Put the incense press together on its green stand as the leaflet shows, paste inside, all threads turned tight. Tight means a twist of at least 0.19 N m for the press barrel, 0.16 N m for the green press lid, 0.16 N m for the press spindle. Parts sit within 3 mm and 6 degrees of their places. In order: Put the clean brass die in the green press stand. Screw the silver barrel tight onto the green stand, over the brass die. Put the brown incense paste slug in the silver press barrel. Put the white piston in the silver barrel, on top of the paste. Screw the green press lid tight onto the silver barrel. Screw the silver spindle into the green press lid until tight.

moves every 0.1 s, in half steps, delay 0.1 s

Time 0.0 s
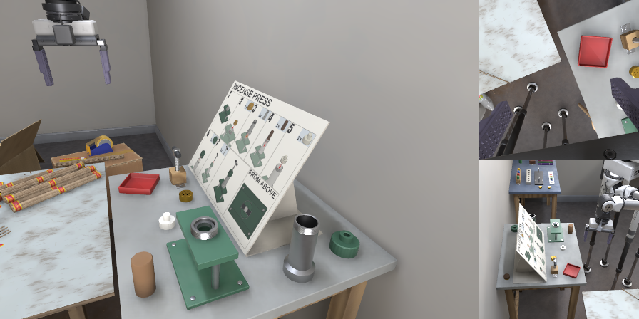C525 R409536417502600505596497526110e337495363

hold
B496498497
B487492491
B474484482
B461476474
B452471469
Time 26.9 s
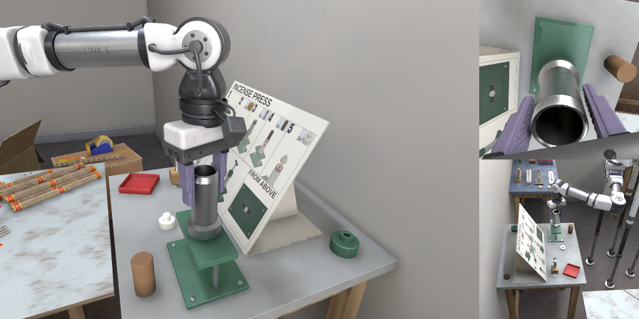C525 R488567352500600500431500428053e398517353

R500500500500500500460
hold
R500500500500500500460
R500500500500500500490
R500500500500512500490
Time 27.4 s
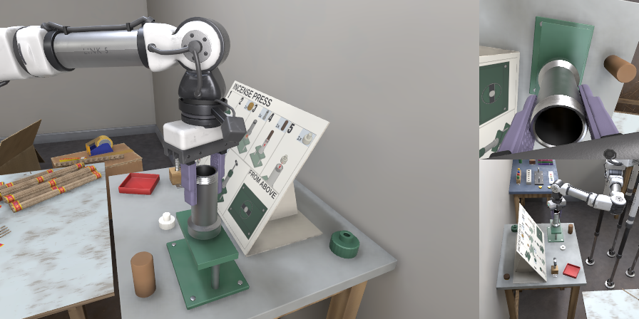C525 R487567352500600500431500428044e398517353

R500500500500552500490e502492501
R500500500500592500500
R500500500500610500500
R500500500500614500500e504502501
R500500500500616500500
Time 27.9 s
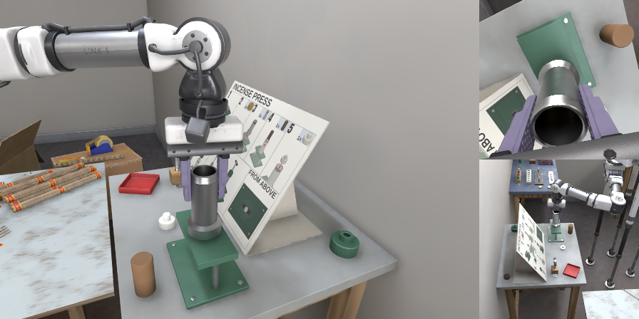C525 R488567352500600500401500485044e398517353

R500500500500616500500e500502500
R498500499500614500500
R498500499500614500500e500498500
R497500501500616500500
R497500501498616499500e496498499
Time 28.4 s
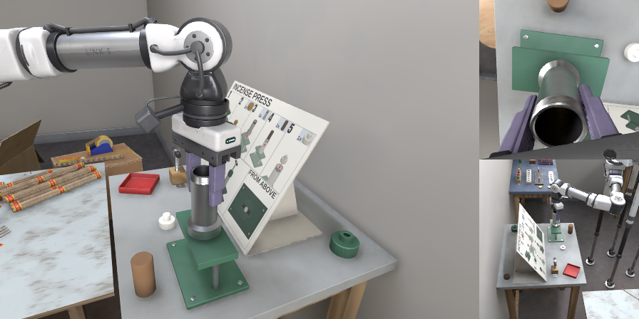C525 R488567352500600500438500578044e398517353

R497500501498614499500
R497500501498614499500
R497500501498614499500e496502499
R497500501498616499500
R496500502498616499500
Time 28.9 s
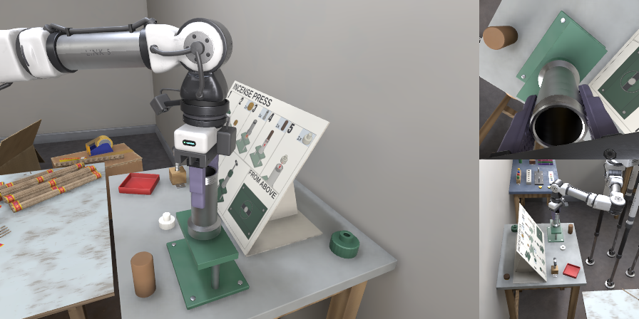C525 R488567352500600501547499589044e399518353

R498500503498614499500e498502499
R498500503498614499500
R498500503498614499500
R498500503498614499500e496502499
R498500503497614501500
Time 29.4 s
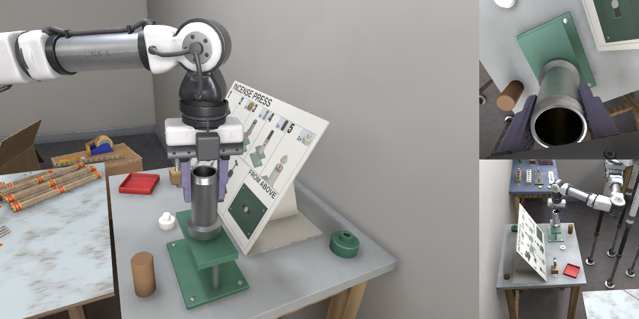C525 R488567351500600501600500504044e398518353

R498500503497614501500e500500500
R499500504498614499500
R499500504500616500500e500498500
R499500504500604500500
R501500503500564500500
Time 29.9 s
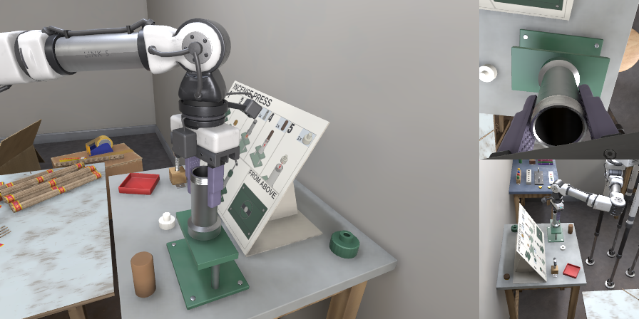C525 R487567351500600500562500422044e398519353

hold
hold
R501498503500500500510
R501498503500500500508
hold
hold
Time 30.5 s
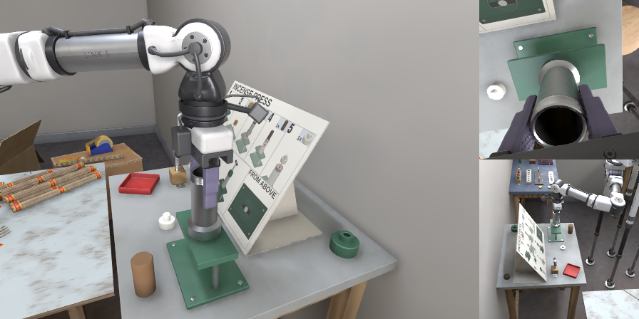C525 R487567352500600500546500411052e398519353

hold
R500500500500470500500
R500500500500424500500e500496500
R500500500500394500500
R500500500500386500500e500496500
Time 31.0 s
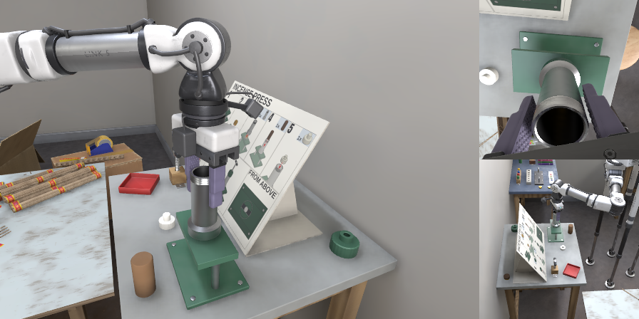C525 R488567352500600500581500441052e398518353

R500502500500386500500
R500500500500386500500e500498500
R500500500500386500500
R500500500499384502500e497496501
R500500500499384502500
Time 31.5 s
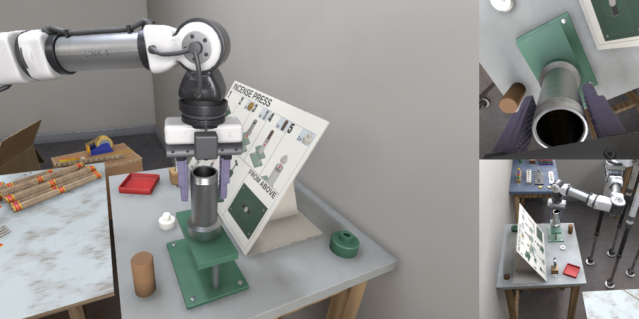C525 R488567352500600500595500530052e398518353

R500500500500386500500
R500500500500386500500e503496499
R500500500500384500500
R500500500500384500500
R500502500499386502500
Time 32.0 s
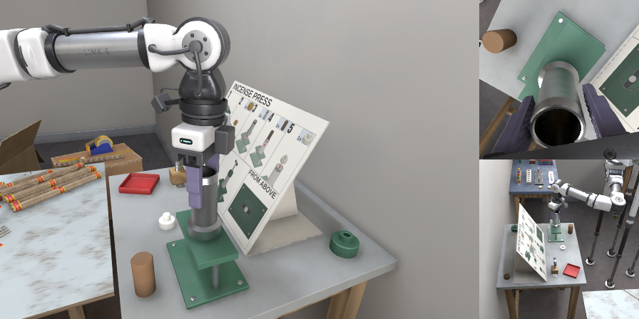C525 R487567352501600500511500599052e398519353

R500500500499386502500
R500500500502386501500e497486501
R500500500502384501500
R500498500500384500500e500492500
R500500500498386499500
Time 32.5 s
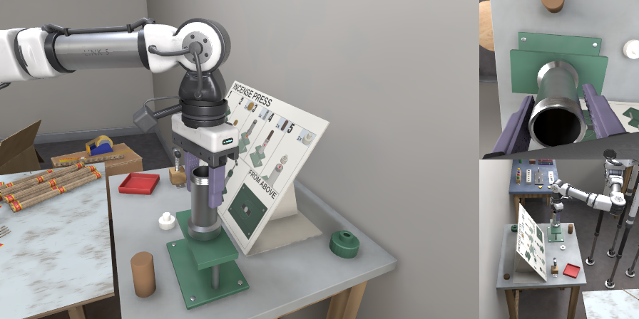C525 R487567352500600500426500567052e398517353

R500500500500386500500e500496500
R500500500499384502500
R500500500499386502500e497494501
R500500500500414500500
R500500500500458500500
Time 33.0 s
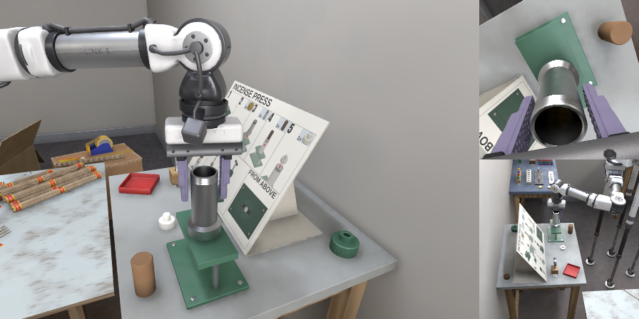C525 R488567352500600500404500472052e398517353

hold
hold
R500500500500502500460
R500500500500502500460
R500500500500500500460
